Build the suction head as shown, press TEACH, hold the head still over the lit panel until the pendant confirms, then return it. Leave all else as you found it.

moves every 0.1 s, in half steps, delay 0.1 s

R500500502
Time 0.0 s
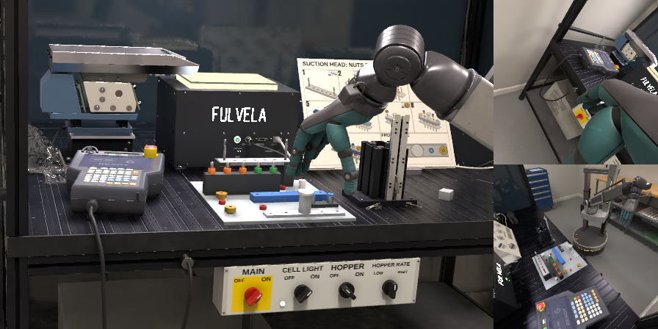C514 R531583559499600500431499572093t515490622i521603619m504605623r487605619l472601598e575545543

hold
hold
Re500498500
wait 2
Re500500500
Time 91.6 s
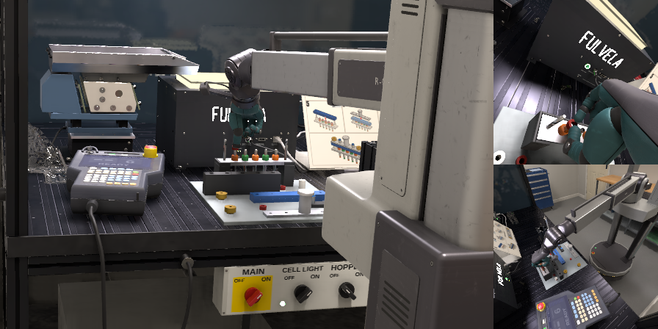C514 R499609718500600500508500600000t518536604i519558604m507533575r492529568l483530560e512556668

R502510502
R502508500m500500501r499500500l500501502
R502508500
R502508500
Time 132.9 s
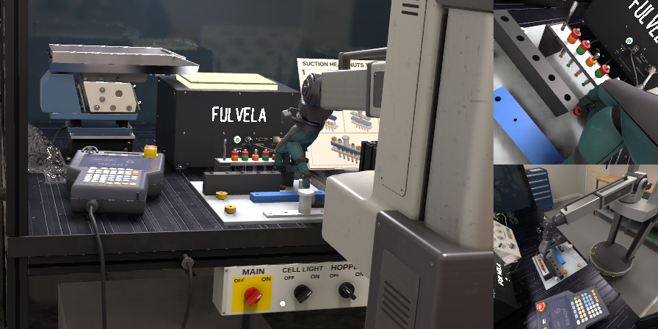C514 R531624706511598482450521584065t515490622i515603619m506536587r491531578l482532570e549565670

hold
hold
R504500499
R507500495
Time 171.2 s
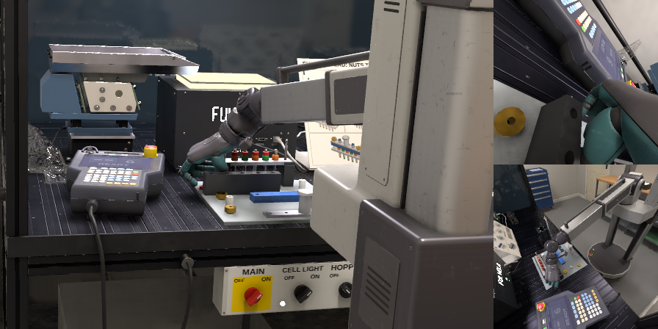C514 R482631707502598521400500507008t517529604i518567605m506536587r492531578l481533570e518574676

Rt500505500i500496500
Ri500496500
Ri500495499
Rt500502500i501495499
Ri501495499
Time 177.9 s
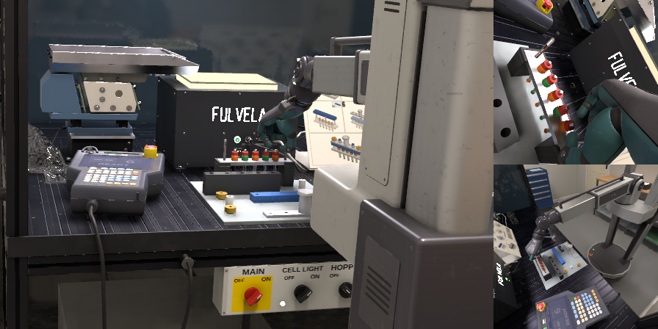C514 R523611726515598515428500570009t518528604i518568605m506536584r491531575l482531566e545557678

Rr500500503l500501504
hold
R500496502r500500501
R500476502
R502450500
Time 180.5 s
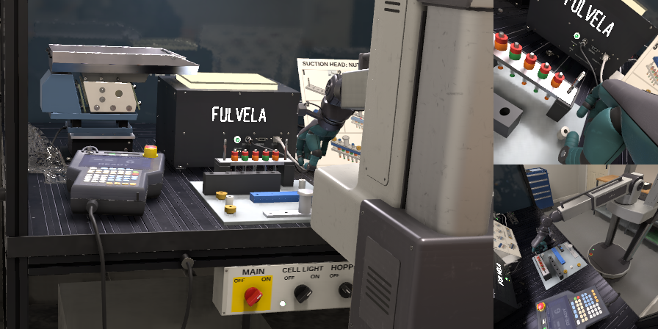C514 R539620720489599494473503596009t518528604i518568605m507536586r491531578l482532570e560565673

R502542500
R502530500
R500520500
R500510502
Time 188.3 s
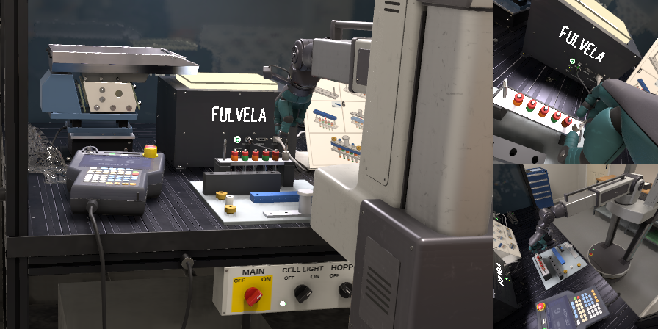C514 R522601716489599494491505599009t518528604i518568606m506536587r491531578l482532570e541549668

R453532426498538491500
R453532426500538492500
R452534423499536494500
R451532425499536494500
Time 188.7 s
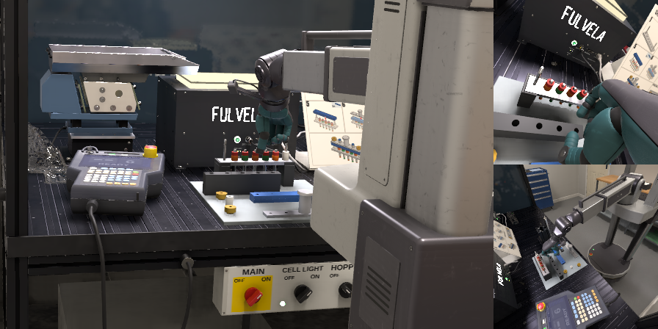C514 R512608700493600496519505598009t518528604i518568606m506536587r491531578l482532570e525554651

R453532426497536493500
R455532428497536493500
R458530433497534493500
R467524449497526495500
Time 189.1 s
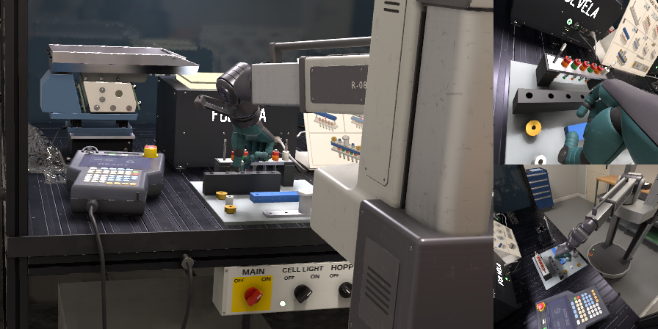C514 R502615684496600498544504590009t518528604i518568606m506536587r491531578l482532570e510559638

R478516465498518498500
R489508484
R497502495498502500500
hold
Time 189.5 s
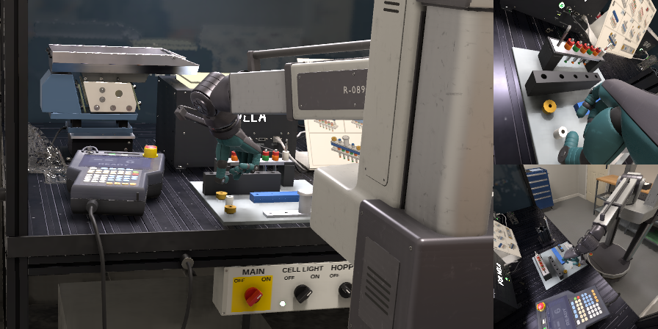C514 R497619675498600498556503583009t518528604i518568606m506536587r491531578l482532570e501563633

hold
R504520501
R506540501
R504546501
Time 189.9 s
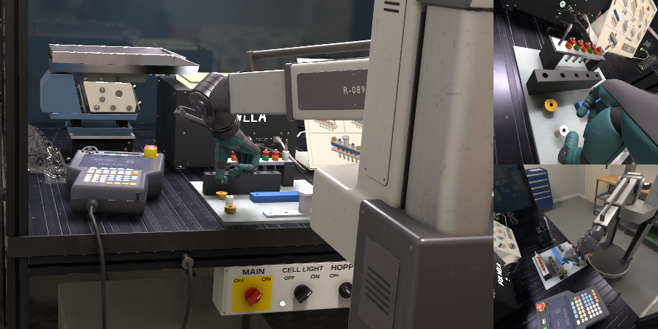C514 R497620675498600497556503583009t518528604i518568606m506536587r491531578l482532570e501564633

R502542500
R502532500
R502520502
R502508502
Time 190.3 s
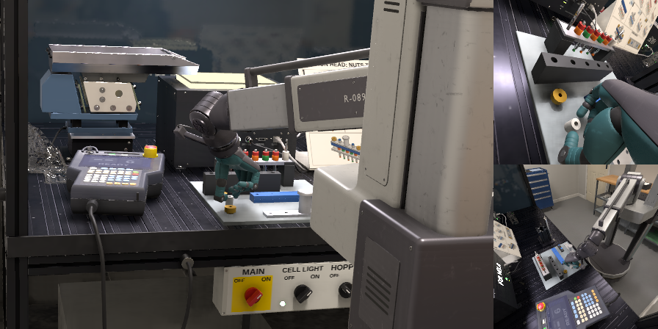C514 R497629675498600497556503583009t518528604i518568606m506536587r491531578l482532570e501571633

hold
R502500500t499501500i500498499
Rt500505500i501495499
hold
Ri500495499
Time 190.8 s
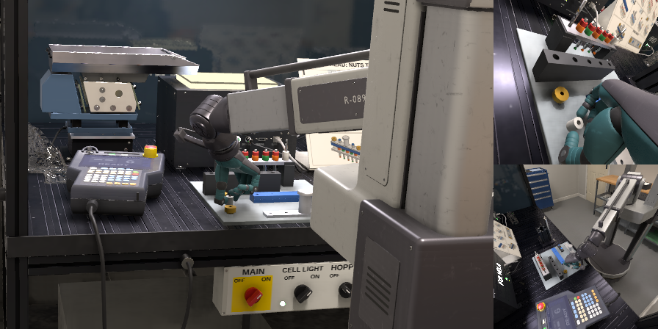C514 R497630675498600497556503583007t517529604i518567605m506536587r491531578l482532570e501572633

Ri500495499
Rt500501500
Rt500502500i501496499
Rt500499499i500499499
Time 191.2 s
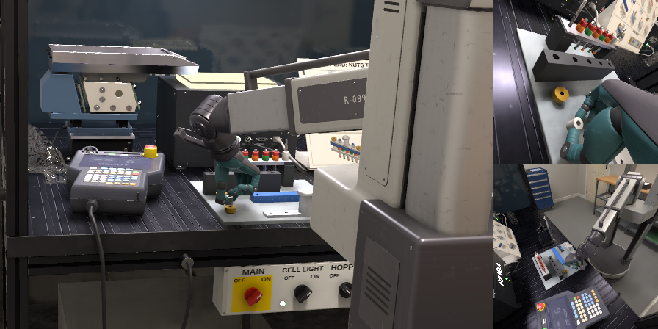C514 R497630675498600497556503583001t518533604i518561604m506536587r491531578l482532570e501572633

Rt500502498i501497498m500499498r500500497l500500499
Rt500504497i501495497m500498496r500499496l501499496
Rt500505498m500498496r500499496l502499496
Rt500506498i501494497m500498496r500499496l502500496
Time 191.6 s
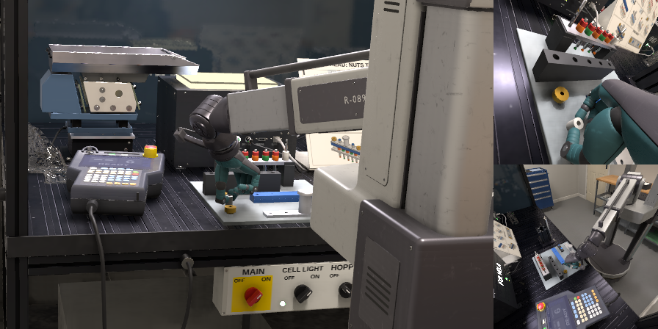C514 R497630675498600497556503583000t518534603i519560603m506535585r491531577l482532568e501572633

Ri501493497m500498496r500499496l502500496
Rm500498496r500499496l501499496
Rm500499496r500499496l500499496
R502496502m500499496r500499496l500499496
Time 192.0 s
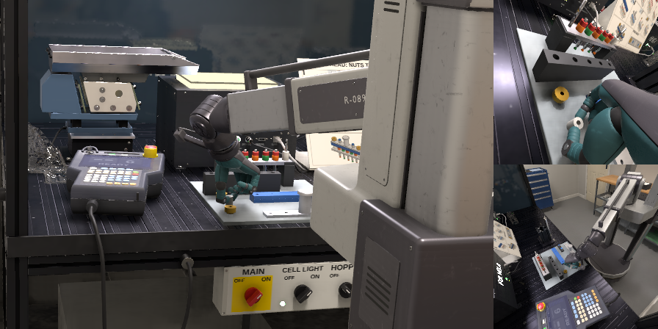C514 R497630675498600497556503583000t518535604i519560604m507533580r491530572l484531563e501572633

R501476506m500499496r500499496
R501454515498496500500m500499496r500499496l500500498
R500448531498484500500m500500496r500500496
R499454547498470502500
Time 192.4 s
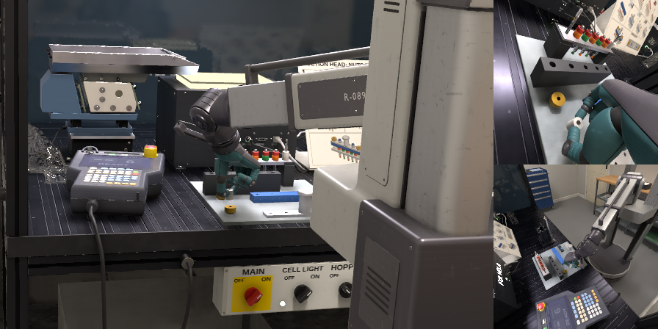C514 R497625676498600497555504583000t518535604i519560604m507531575r492528568l483530558e501568634

R497460558500464502500m500500497r500500497l501501499
R496462562500462502500
R495462566499462504500m500501498r500500497
R496462564499462504500
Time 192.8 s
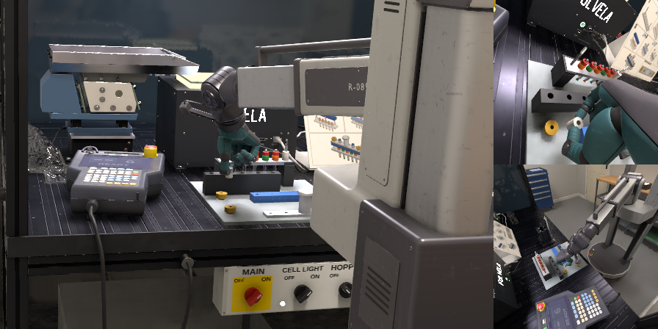C514 R496616687499600495534505594000t518535604i519560604m507531572r492528566l484531557e505560642

R496462564500462502500
R496464564500462502500
R496462564499462504500
R496462564499462504500
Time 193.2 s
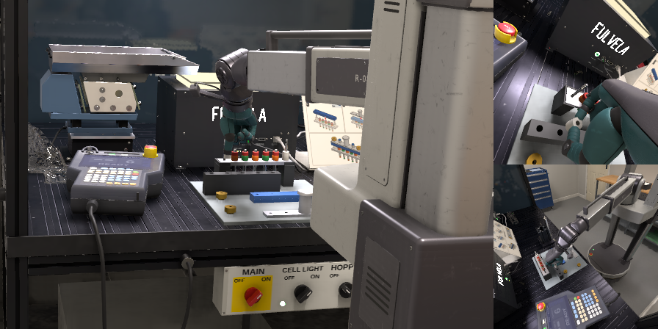C514 R495608700499600494506506600000t518535604i519560604m507532570r492528565l484531556e510553655

R496464562499462504500
R497468558500464502500
R500486543500476502500
R499502524500486502500
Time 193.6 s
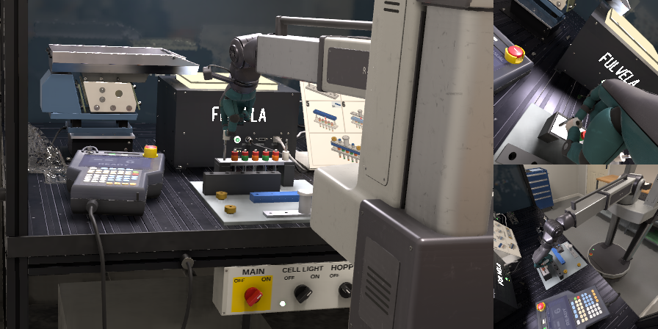C514 R494601713500600492479507597000t518535604i519560604m507533570r492528565l484531556e515547669

R500506510
hold
R502500500
hold
hold
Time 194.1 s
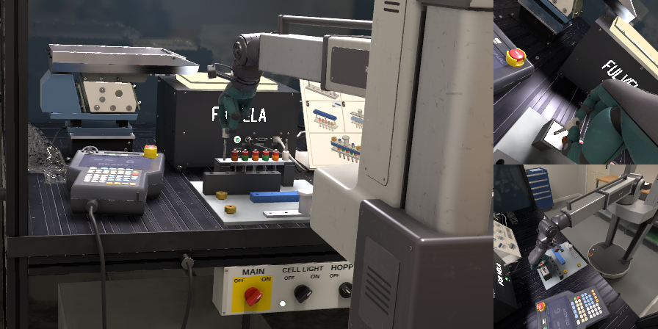C514 R494601716499600492473507596000t518535604i519560604m507533570r492528565l484531556e516547673

hold
R502502502
R500504502
R500506502
R500508502
R502508502
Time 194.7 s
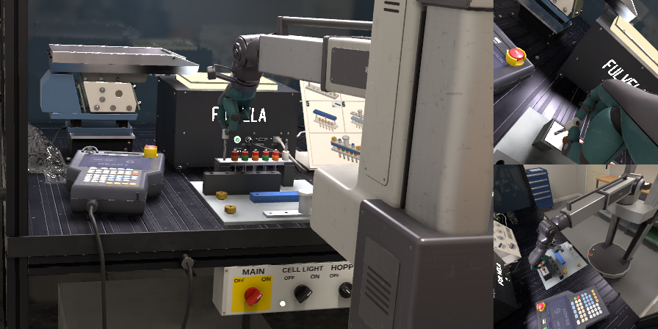C514 R493602717499600492473507596000t518535604i519560604m507533570r492528565l484531556e516548673

R502508500
R502508500
hold
R502502502
